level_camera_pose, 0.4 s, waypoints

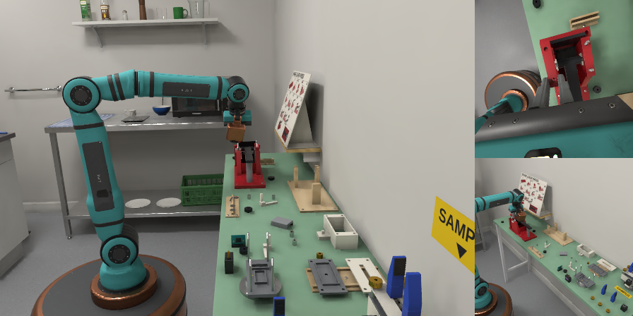R -6 327 1512, 0 93 36, 100 0 0, 17. Camera 490, -1 26 96, 100 3 0
R498582628500593536600500500017

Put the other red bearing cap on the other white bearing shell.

R498586628500594535600500499000
